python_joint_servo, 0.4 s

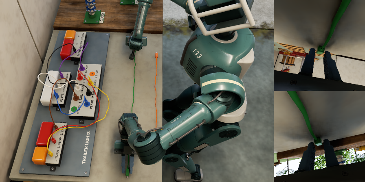R joints 94 41 -137 112 62 -100 -10, 367 -374 20, 1 -79 -61, 100 0 2, 20. L joints 94 42 -137 111 61 -100 -13, 369 388 21, 0 80 -60, -100 0 1, 20. Torso joints 373. Base. Camera 314 802 1214, 2 -56 -83, -100 -5 0
right.servo_j([1.641, 0.707, -2.384, 1.955, 1.088, -1.740, -0.168])
right.gripper.move(0.020)
left.servo_j([1.637, 0.736, -2.385, 1.935, 1.068, -1.747, -0.220])
left.gripper.move(0.020)
torso.move(0.373)
base.move(0.000, 0.000, 0.000)

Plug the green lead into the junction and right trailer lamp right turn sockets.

right.servo_j([1.629, 0.710, -2.377, 1.950, 1.080, -1.743, -0.170])
left.servo_j([1.632, 0.733, -2.390, 1.932, 1.061, -1.742, -0.221])
